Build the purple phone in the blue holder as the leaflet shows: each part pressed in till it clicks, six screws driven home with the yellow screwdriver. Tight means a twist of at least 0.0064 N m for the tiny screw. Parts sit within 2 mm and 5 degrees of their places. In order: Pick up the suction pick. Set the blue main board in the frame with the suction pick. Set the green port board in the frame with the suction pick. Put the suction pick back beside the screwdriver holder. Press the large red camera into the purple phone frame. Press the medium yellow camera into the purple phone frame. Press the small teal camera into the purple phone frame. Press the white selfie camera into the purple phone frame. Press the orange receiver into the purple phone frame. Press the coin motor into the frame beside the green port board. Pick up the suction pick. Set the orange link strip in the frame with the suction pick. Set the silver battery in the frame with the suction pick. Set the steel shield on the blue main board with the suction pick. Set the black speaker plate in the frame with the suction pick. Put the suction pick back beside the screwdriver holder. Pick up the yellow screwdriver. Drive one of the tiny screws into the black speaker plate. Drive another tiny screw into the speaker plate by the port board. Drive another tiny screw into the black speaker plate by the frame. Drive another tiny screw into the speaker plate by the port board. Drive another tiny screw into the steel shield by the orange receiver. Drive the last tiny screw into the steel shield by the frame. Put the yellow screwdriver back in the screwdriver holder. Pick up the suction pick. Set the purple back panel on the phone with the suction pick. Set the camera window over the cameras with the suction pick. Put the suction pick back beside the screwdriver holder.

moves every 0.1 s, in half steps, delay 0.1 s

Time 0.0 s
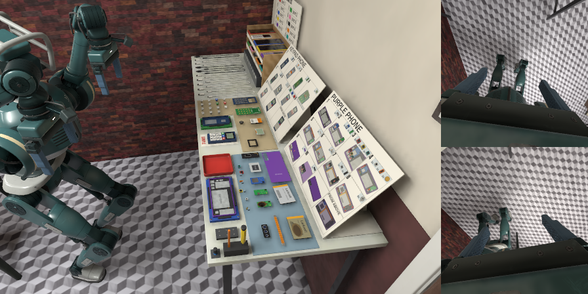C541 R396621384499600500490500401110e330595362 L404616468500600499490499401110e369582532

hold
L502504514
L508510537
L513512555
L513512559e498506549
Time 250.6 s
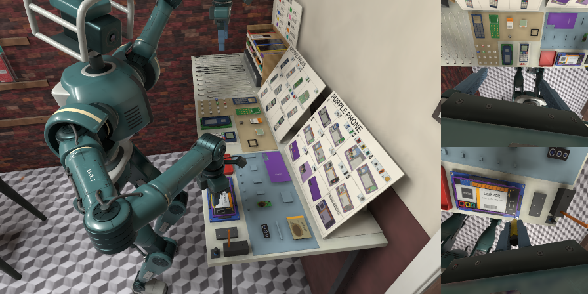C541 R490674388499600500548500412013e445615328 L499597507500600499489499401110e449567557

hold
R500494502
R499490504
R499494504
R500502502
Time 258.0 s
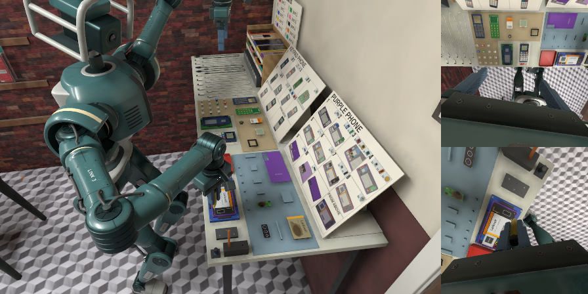C541 R490674388500600499424499435013e446616328 L499597507500600499489499401110e449567557

R500508498500616500500
R500508500500614500500
R500508500500616500500
R500508500500616500500
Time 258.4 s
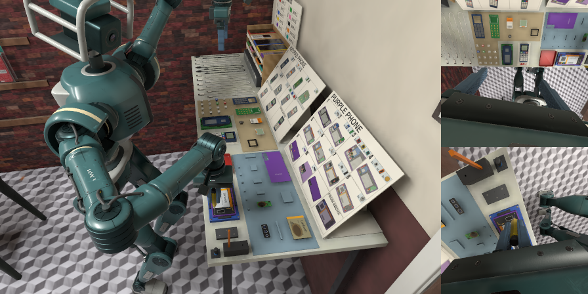C541 R490674388499600500401499512013e445616328 L499597507500600499489499401110e449567557

R500508500500614500500e500502500
R500508500500614500500e498498498
R500508500500616500500e500498500
R500508500500614500500e500502500
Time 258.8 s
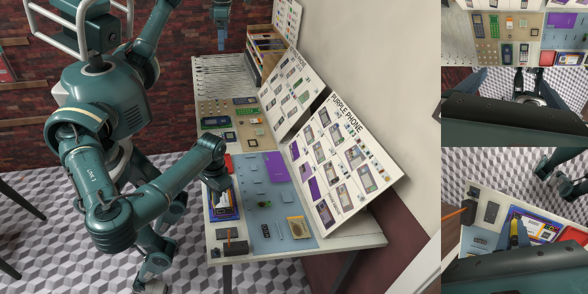C541 R490674388500600500452500588013e445616328 L499597507500600499489499401110e449567557

R500508500500614500500e500502500
R500508500500614500500e500502500
R500508500500614500500e500504500
R500508500500616500500e500504500
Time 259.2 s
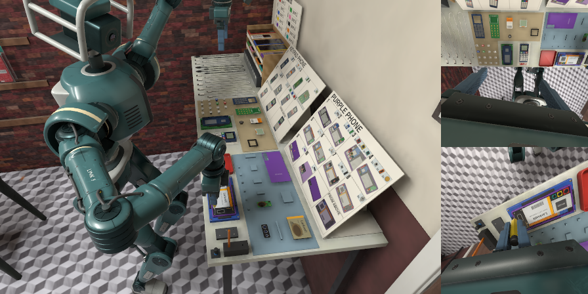C541 R490674388500600500522500598013e445615328 L499597507500600499489499401110e449567557

R500508500500616500500e500502500
R500508500500616500500e500502500
R500508500500614500500e500502500
R500508500500614500500e500500500
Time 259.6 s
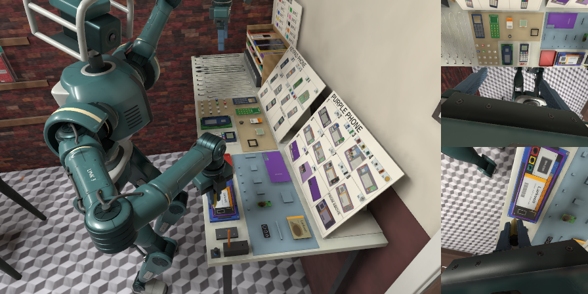C541 R490674388500600500587500549013e445615328 L499597507500600499489499401110e449567557

R500508500500608500500
R500502500500570502500
R500496500500518502500
R500494500500458500500
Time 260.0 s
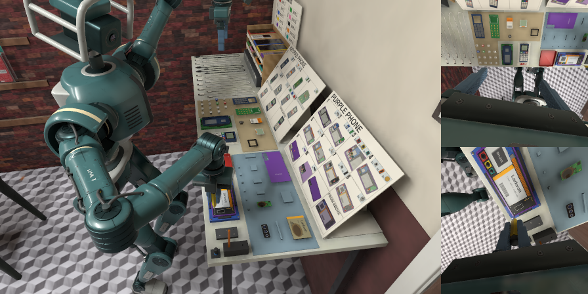C541 R490674388500600500598500481013e446615328 L499597507500600499489499401110e449567557

R500494502502410500500
R500498500500388500500
R500500500500386500500
R500500500500386500500e500496500
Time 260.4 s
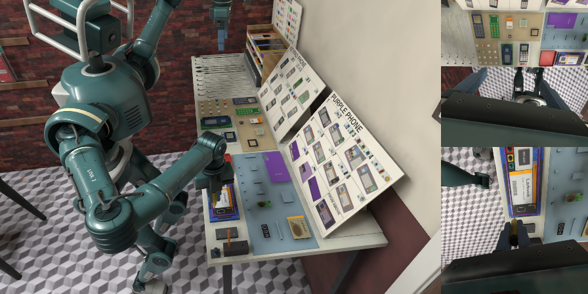C541 R490673388499600500591501543013e446616328 L499597507500600499489499401110e449567557

R500500500500382500500
R500500500500384500500
R500500500500384500500
R500500500502384500500e495498497
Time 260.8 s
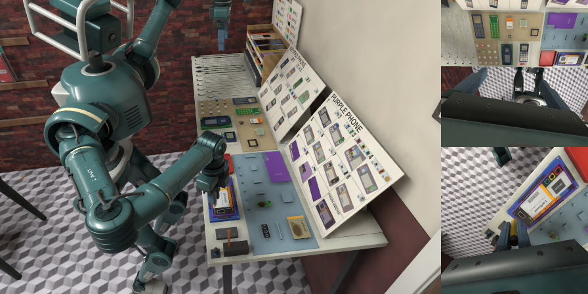C541 R490673388499600500538501593013e446616328 L499597507500600499489499401110e449567557

R500500498502382500500
R500500498500384500500
R500500500500384500500
R500500500500384500500e500500500
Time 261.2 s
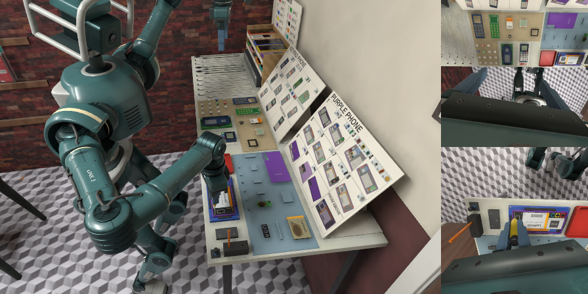C541 R490673388500600500455500589013e445616328 L499597507500600499489499401110e449567557

R500502500500384500500
R500502500500384500500
R500500500500384500500e500496502
R502498500500384500500
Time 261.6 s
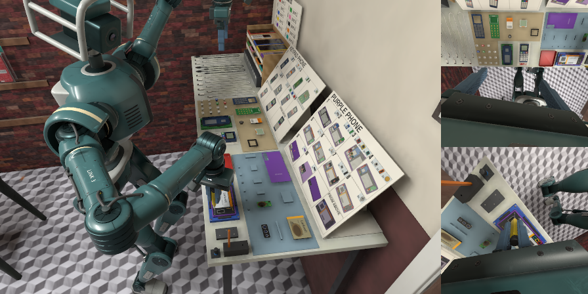C541 R490673388500600500401500514013e445616328 L499597507500600499489499401110e449567557

R502498500500384500500
R500500500500382500500
R500502500500384500500
R500500500500384500500e503494504
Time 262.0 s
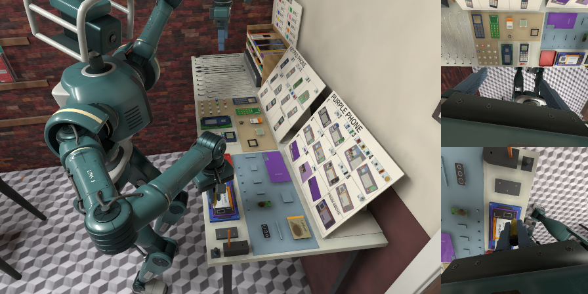C541 R490673388500600500424500434013e445616328 L499597507500600499489499401110e449567557

R500500500500384500500
R500500502500384500500
R500502500500384500500
R500502500500384500500
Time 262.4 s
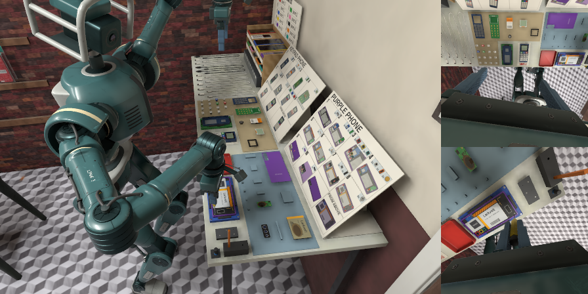C541 R490673388500600501499501400013e445616328 L499597507500600499489499401110e449567557

R500504500500390500500
R500504500498430500500
R500504502
R500506502500496500500
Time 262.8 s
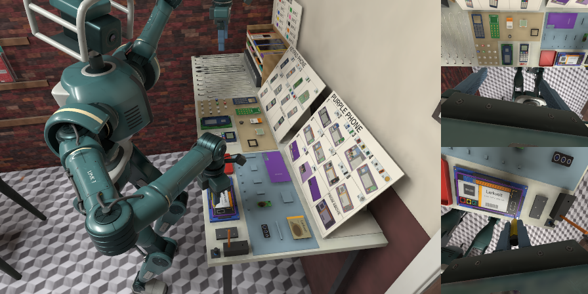C541 R490673388500600500558500419013e446617328 L499597507500600499489499401110e449567557

R500508500
hold
hold
hold
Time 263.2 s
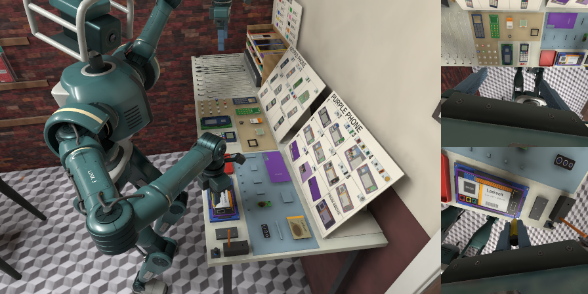C541 R490674388500600500559500419013e446617328 L499597507500600499489499401110e449567557

hold
hold
hold
hold
hold
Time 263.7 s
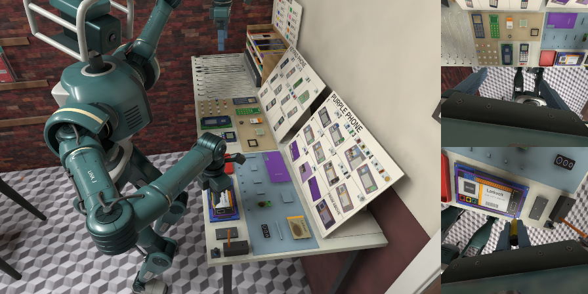C541 R490674388500600500559500419013e446617328 L499597507500600499489499401110e449567557

hold
hold
hold
hold
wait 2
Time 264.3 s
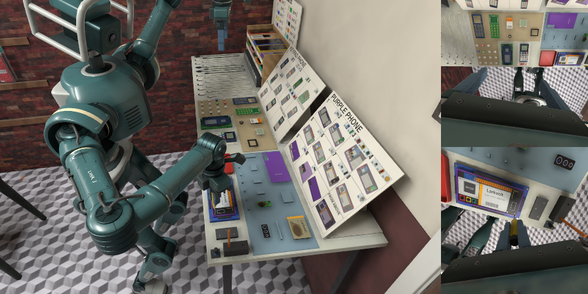C541 R490674388500600500559500419013e446617328 L499597507500600499489499401110e449567557

hold
hold
hold
hold
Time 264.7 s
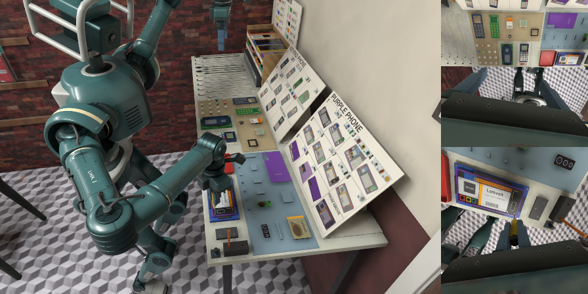C541 R490674388500600500559500419013e446617328 L499597507500600499489499401110e449567557

hold
hold
hold
hold
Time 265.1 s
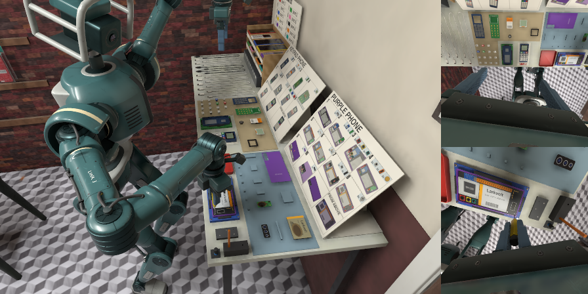C541 R490674388500600500559500419013e446617328 L499597507500600499489499401110e449567557

hold
R500508498500548500500e500494502
R500508498500596500500
R498508498500616500500
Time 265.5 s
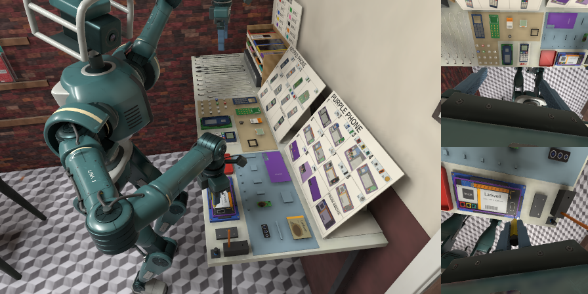C541 R490674388500600500529500404013e446616328 L499597507500600499489499401110e449566557

R498508498500616500500
R500508498502618500500
R500508500502618500500e500500498
R500508500500618500500e498494500
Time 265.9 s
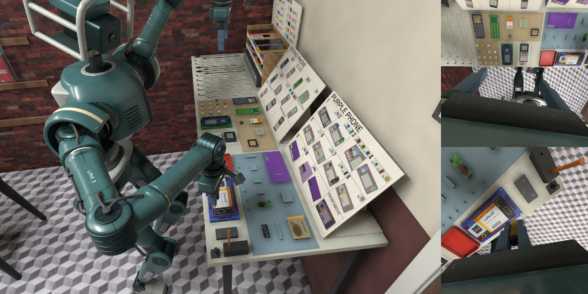C541 R490674388500600500457500410013e445617328 L499597507500600499489499401110e449566557

R500508500500618500500
R500508500502618500500
R500508500502620500500
R500508500502618500500
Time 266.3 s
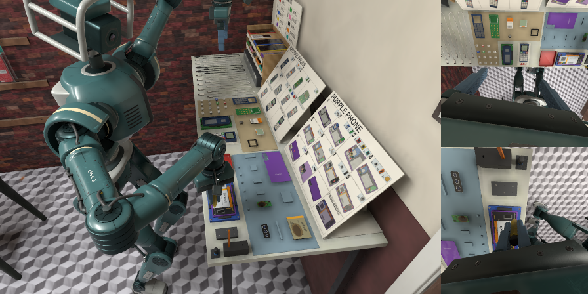C541 R490674388500600500404500473013e445616328 L499597507500600499489499401110e449567557

R500508500500618500500e500502498
R498508500500620500500e500500498
R500508500500618500500e496496499
R500508500500616500500
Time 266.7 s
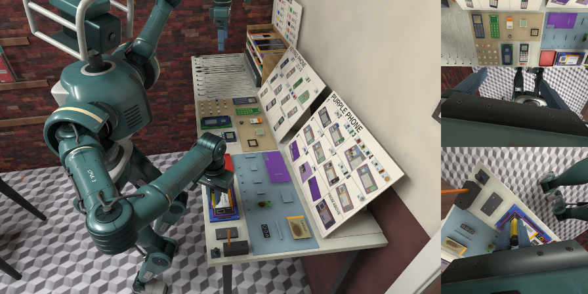C541 R490674388500600499416500555013e446617328 L499597507500600499489499401110e449566557

R500508500500618500500
R500508500500618498500
R500508500500620498500
R500508500500620500500
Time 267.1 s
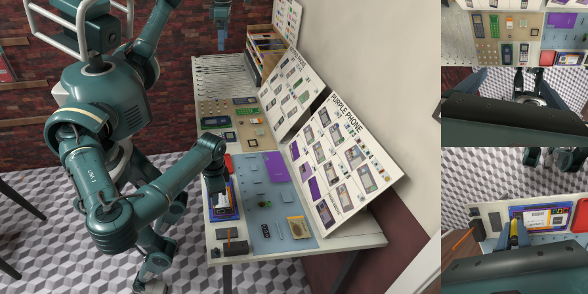C541 R490674388499600500497500600013e446617328 L499597507500600499489499401110e449567557

R500508500500620500500e500500500
R500508500500618500500e500498500
R500508500500618500500e500500500
R500508500500618500500e500502500
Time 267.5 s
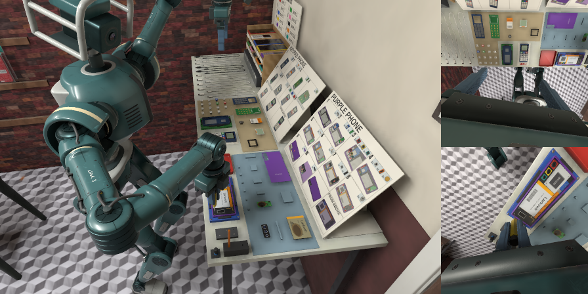C541 R490674388499600500566500575013e446617328 L499597507500600499489499401110e449566557

R500508500500620500500e500502500
R500508500500620500500e496498501
R500506498500610500500e498500498
R500502498500570500500
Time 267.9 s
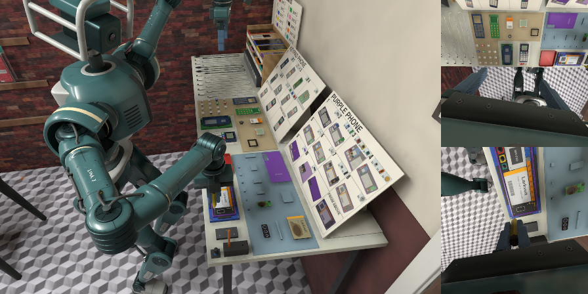C541 R490674388500600500600500491013e445616328 L499597507500600499489499401110e449567557

R500496498500520500500
R500494500500460500500
R500494500500412500500
R500498500500388500500
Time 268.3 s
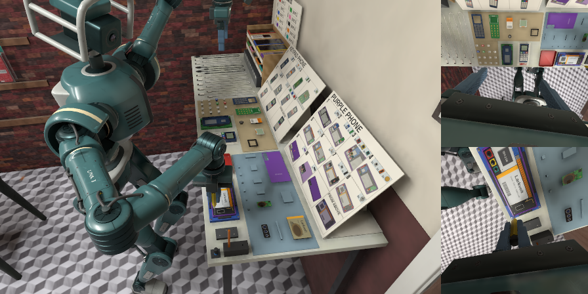C541 R490673388500600500599500512013e445616328 L499597507500600499489499401110e449567557

R500500500500384500500
R500502500500384500500e500498500
R500500500500384500500
R500500500500386500500
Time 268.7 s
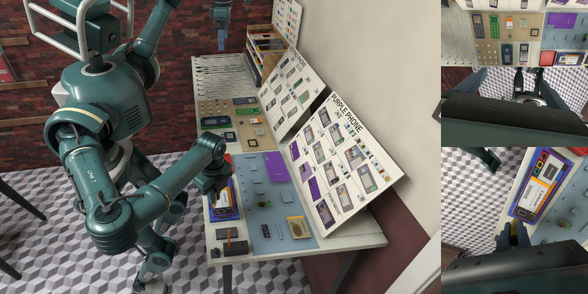C541 R490673388499600500565500576013e445617328 L499597506500600499489499401110e449566557

R500500500500382500500
R500500500500382500500
R500500498500384500500e498494500 Le500500498
R500500498500384500500
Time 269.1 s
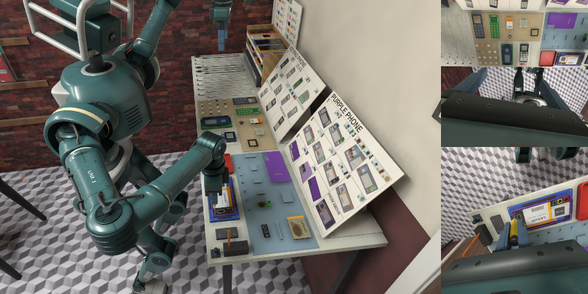C541 R490673388499600500474500597013e445617328 L499597507500600499489499401110e448566557

R500500500500384500500
R500500500500384500500
R500500500500382500500
R500500500500384500500e500496502
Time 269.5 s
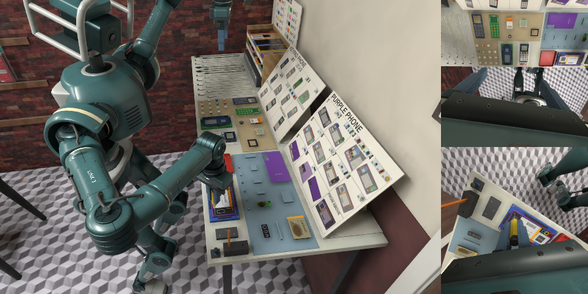C541 R490673388500600500410500544013e445617328 L499597507500600499489499401110e448566557

R500500500500386500500
R502500500500384500500
R502500500500384502500
R500500500500384502500
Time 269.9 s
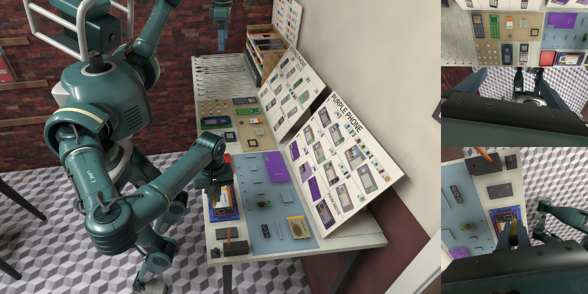C541 R490673388500600500404500472013e445617328 L499597507500600499489499401110e448566557

R500500500500384500500e500496502
R500500500500384500500
R500500502500386500500
R500502502500384500500
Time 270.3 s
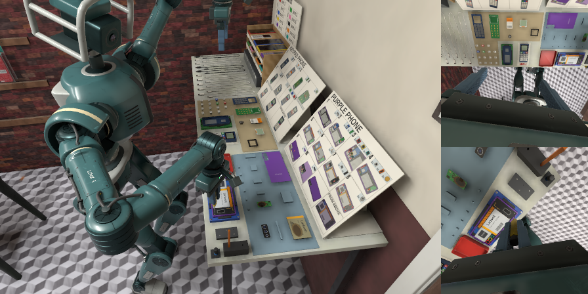C541 R490673388500600500459500409013e445616328 L499597507500600499489499401110e448567557

R500502500500384500500
R500502500500384500500e498496500
R500504500500392500500
R500504500500432500500
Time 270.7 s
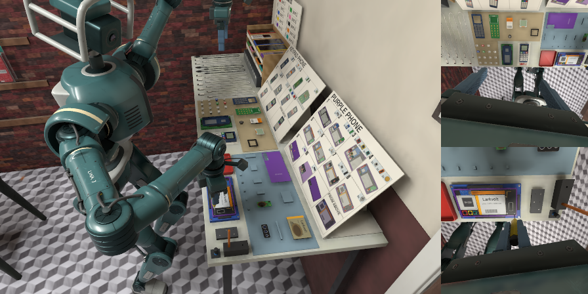C541 R490673388500600500541500409013e445617328 L499597507500600499489499401110e448567557

R500504500
R500504500500496500500
R500508500
hold
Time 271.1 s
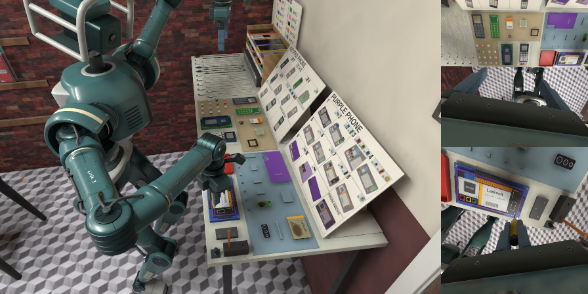C541 R490674388500600500559500419013e445617328 L499597507500600499489499401110e448567557

hold
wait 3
R500508500500548500500
R500508500500596500500
R500508500500616500500
